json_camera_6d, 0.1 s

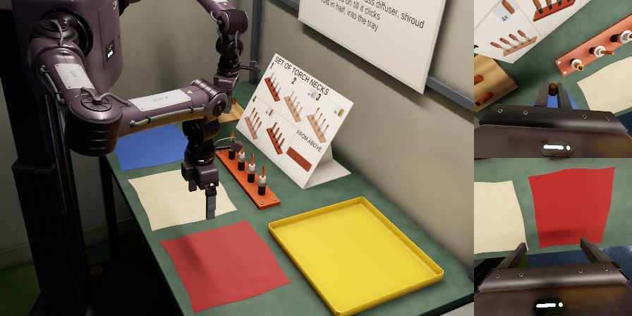R -88 104 1322, -3 84 54, 41 51 -76, 110. L -30 -162 1737, -4 84 55, -18 53 -83, 16. Base. Camera 970, 3 -84 -54
{"right": {"position": [-0.088, 0.104, 1.322], "rotation": [0.911, -0.199, 0.360, 0.410, 0.508, -0.758], "gripper": 0.110}, "left": {"position": [-0.030, -0.162, 1.737], "rotation": [0.982, 0.131, -0.135, -0.184, 0.531, -0.827], "gripper": 0.016}, "base": [0.000, 0.000, 0.000]}

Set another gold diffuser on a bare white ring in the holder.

{"right": {"position": [-0.088, 0.104, 1.322], "rotation": [0.911, -0.199, 0.361, 0.410, 0.508, -0.757], "gripper": 0.110}, "left": {"position": [-0.015, -0.138, 1.703], "rotation": [0.982, 0.130, -0.136, -0.185, 0.530, -0.828], "gripper": 0.015}, "base": [0.000, 0.000, 0.000]}
